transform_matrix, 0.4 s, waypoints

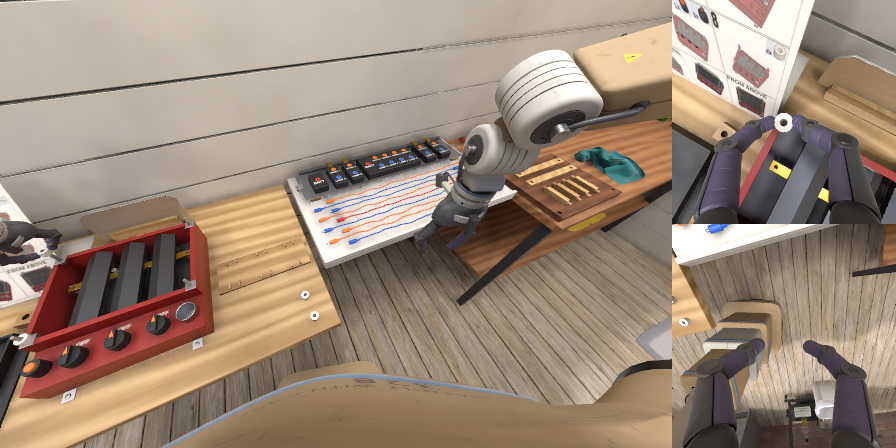R 328 -270 1049, -1 0 -100, -1 -100 0, 45, tips 0 -31 146, 0 30 146. L 503 663 984, 36 35 -87, 70 -71 0, 16, tips 0 16 145, 0 -16 146. Base. Camera 93 -10 1456, 63 -10 -77, -15 -99 0
right matrix: 1.000 -0.009 -0.006 0.328 -0.009 -1.000 0.004 -0.270 -0.006 -0.004 -1.000 1.049; gripper: 0.045; thumb: 0.000 -0.031 0.146; index: 0.000 0.030 0.146
left matrix: 0.618 0.700 0.358 0.503 0.608 -0.714 0.347 0.663 0.499 0.003 -0.867 0.984; gripper: 0.016; thumb: 0.000 0.016 0.145; index: 0.000 -0.016 0.146
base: 0.000 0.000 0.000

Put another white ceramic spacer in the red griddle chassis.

right matrix: 1.000 -0.009 -0.006 0.328 -0.009 -1.000 0.005 -0.270 -0.006 -0.005 -1.000 1.049; index: 0.000 0.030 0.147
left matrix: 0.618 0.700 0.357 0.503 0.608 -0.714 0.347 0.663 0.498 0.002 -0.867 0.972; gripper: 0.001; thumb: 0.000 0.010 0.143; index: 0.000 -0.007 0.143
